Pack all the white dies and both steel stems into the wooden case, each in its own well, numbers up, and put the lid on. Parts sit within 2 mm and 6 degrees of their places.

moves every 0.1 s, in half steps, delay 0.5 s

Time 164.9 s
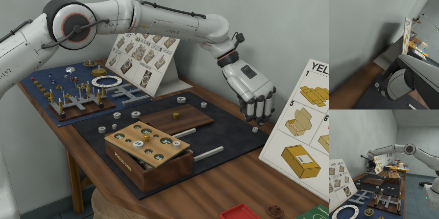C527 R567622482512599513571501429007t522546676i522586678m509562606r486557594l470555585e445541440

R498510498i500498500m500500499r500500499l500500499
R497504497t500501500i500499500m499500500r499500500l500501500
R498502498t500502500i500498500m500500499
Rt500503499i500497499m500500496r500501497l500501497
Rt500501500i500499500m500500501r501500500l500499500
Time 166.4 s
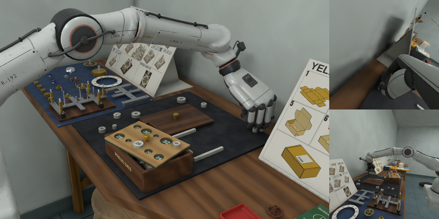C527 R569629484512599513571501429002t522549676i522583678m509562599r486558588l470557579e448548442

R469456483500484500500
R451458473500478500500
R438462468502474500500
R428468464502470500500
R420474462500468500500t500503500i500496499m500500499r499501499l501500499
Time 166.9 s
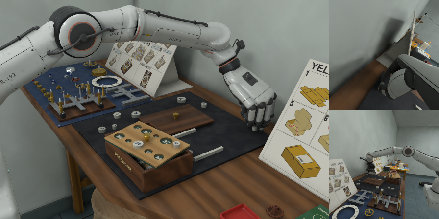C527 R568627484511599513572501431002t522550676i522583678m509562597r486558587l469557578e447546442

R419478459500466502500
R419482459500464502500m500500499r500501499
R423482460500464502500t500505499m500500499r500500499
R423484460500464502500
R425482461500464502500
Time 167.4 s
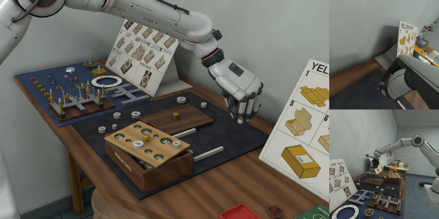C527 R553617477509598516587500450002t522550676i522583678m509562597r486558587l469557578e434522431

R428484464500466502500
R430484466501468504500
R436486467501470504500
R439486470499470504500
R441488472499470504500
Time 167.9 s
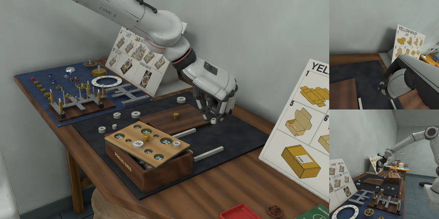C527 R531612467504598517598499482001t521550677i522583678m509563596r486559585l470557577e414505417

R442486473502470502500
R441486472502472502500
R437484472502470502500
R429484468501468504500
R424484465501466504500
